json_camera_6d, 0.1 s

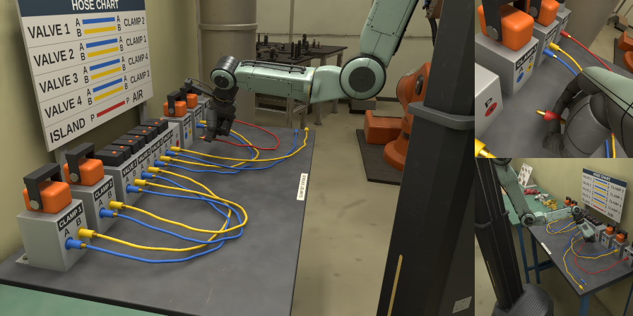R -86 -49 1173, -26 92 28, 17 -25 95, 0, tips 23 44 127, 24 71 129, 8 54 75, -14 52 66. Base. Camera 462, 0 -92 -39
{"arm": {"position": [-0.086, -0.049, 1.173], "rotation": [-0.950, -0.298, 0.095, 0.172, -0.245, 0.954], "gripper": 0.000, "thumb": [0.023, 0.044, 0.127], "index": [0.024, 0.071, 0.129], "middle": [0.008, 0.054, 0.075], "ring": [-0.014, 0.052, 0.066]}, "base": [0.000, 0.000, 0.000]}

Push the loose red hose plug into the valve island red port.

{"arm": {"position": [-0.102, -0.045, 1.158], "rotation": [-0.920, -0.379, 0.105, 0.148, -0.088, 0.985], "gripper": 0.000, "thumb": [0.026, 0.063, 0.117], "index": [0.028, 0.052, 0.119], "middle": [0.008, 0.054, 0.075], "ring": [-0.013, 0.052, 0.066]}, "base": [0.000, 0.000, 0.000]}
